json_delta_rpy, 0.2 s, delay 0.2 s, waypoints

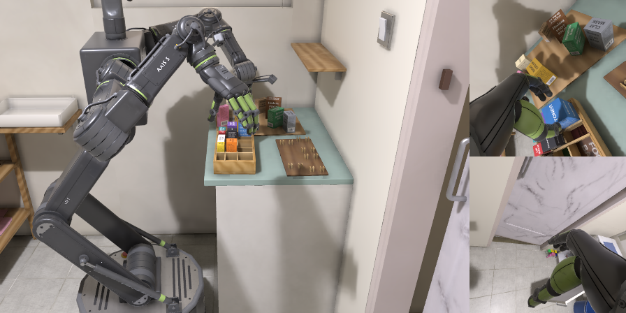R 319 -444 343, -1 0 -100, 79 -62 0, 96, tips 15 -12 123, 21 106 124, 4 106 125, -13 107 122, -28 104 102. L 456 140 128, -5 -3 -100, -17 -99 4, 50, tips 15 -14 124, 24 -79 125, 6 -79 125, -10 -40 66, -22 -39 60. Base. Camera 187 -1338 708, 13 88 -45, 99 -15 0

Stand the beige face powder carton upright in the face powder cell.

{"right": {"position": {"x": 0.0, "y": -0.2, "z": -0.1}, "rotation": {"roll": -0.2, "pitch": -0.1, "yaw": 0.6}, "thumb": {"thumb_x": -0.1, "thumb_y": 0.0, "thumb_z": 0.0}}, "left": {"position": {"x": 20.4, "y": 67.7, "z": 10.0}, "rotation": {"roll": 0.0, "pitch": -2.3, "yaw": 5.7}, "grip": 0.37, "thumb": {"thumb_x": 0.1, "thumb_y": -6.5, "thumb_z": 0.0}, "index": {"index_x": 0.0, "index_y": 6.7, "index_z": 0.0}, "middle": {"middle_x": 0.0, "middle_y": 6.8, "middle_z": 0.0}, "ring": {"ring_x": 0.0, "ring_y": -0.1, "ring_z": 0.7}, "little": {"little_x": 0.9, "little_y": 0.6, "little_z": -0.2}}, "base": {"forward": 0.0, "left": 0.2, "turn_left": 0.0}}
